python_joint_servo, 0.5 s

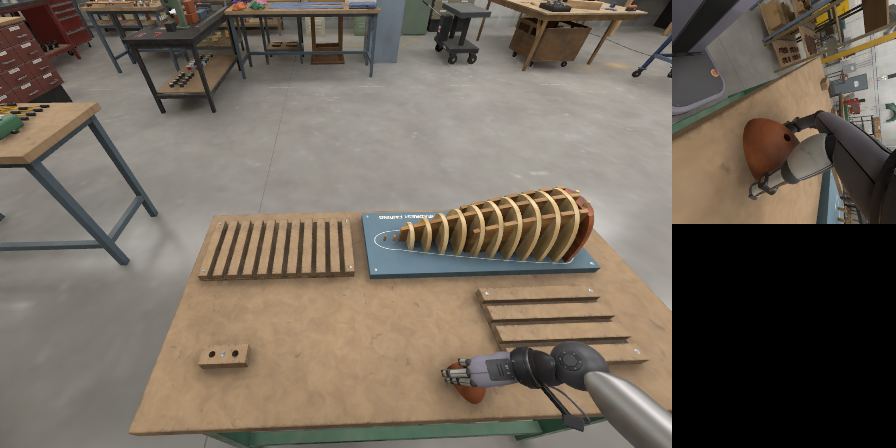R joints 110 115 43 120 -70 -55 -107, 290 -289 20, 31 2 -95, -6 100 0, 81, tips 12 -9 104, 19 84 106, 5 88 105, -8 34 55. Torso joints 840. Base. Camera 130 -5 653, 69 -2 -72, -3 -100 0
arm.servo_j([1.925, 2.011, 0.758, 2.103, -1.229, -0.967, -1.861])
arm.gripper.move(0.081)
arm.move_thumb(0.012, -0.009, 0.104)
arm.move_index(0.019, 0.084, 0.106)
arm.move_middle(0.005, 0.088, 0.105)
arm.move_ring(-0.008, 0.034, 0.055)
torso.move(0.840)
base.move(0.000, 0.000, 0.000)

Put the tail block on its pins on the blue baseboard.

arm.gripper.move(0.069)
arm.move_thumb(0.012, -0.001, 0.105)
arm.move_index(0.020, 0.083, 0.105)
arm.move_middle(0.005, 0.080, 0.105)
